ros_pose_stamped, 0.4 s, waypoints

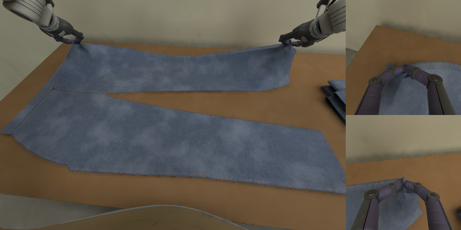R 687 -382 932, 72 -13 -68, -18 -98 0, 0, tips 0 -9 143, 0 8 143. L 660 476 911, 63 23 -74, 34 -94 0, 0, tips 0 11 145, 0 -5 144. Base. Head 6 54. Camera 113 7 1210, 58 6 -82, 10 -100 0
right_pose: {position: {x: 0.6866, y: -0.3819, z: 0.9318}, orientation: {x: 0.912, y: -0.082, z: 0.401, w: 0.036}}
right_gripper: {position: 0.0000}
right_thumb: {thumb_x: 0.0000, thumb_y: -0.0087, thumb_z: 0.1427}
right_index: {index_x: 0.0000, index_y: 0.0079, index_z: 0.1429}
left_pose: {position: {x: 0.6597, y: 0.4759, z: 0.9108}, orientation: {x: -0.919, y: -0.159, z: -0.355, w: 0.064}}
left_gripper: {position: 0.0001}
left_thumb: {thumb_x: 0.0000, thumb_y: 0.0112, thumb_z: 0.1449}
left_index: {index_x: 0.0000, index_y: -0.0055, index_z: 0.1435}
base: {forward: 0.0000, left: 0.0000, turn_left: 0.000}
head: {pan: 0.098, tilt: 0.949}

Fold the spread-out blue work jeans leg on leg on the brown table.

right_pose: {position: {x: 0.6554, y: -0.3823, z: 0.9736}, orientation: {x: 0.913, y: -0.083, z: 0.397, w: 0.036}}
right_thumb: {thumb_x: 0.0000, thumb_y: 0.0173, thumb_z: 0.1266}
right_index: {index_x: 0.0000, index_y: -0.0283, index_z: 0.1170}
left_pose: {position: {x: 0.6337, y: 0.4761, z: 0.9456}, orientation: {x: -0.921, y: -0.160, z: -0.350, w: 0.062}}
left_gripper: {position: 0.0000}
left_thumb: {thumb_x: 0.0000, thumb_y: -0.0095, thumb_z: 0.1341}
left_index: {index_x: 0.0000, index_y: 0.0199, index_z: 0.1286}
base: {forward: 0.0007, left: 0.0001, turn_left: 0.000}
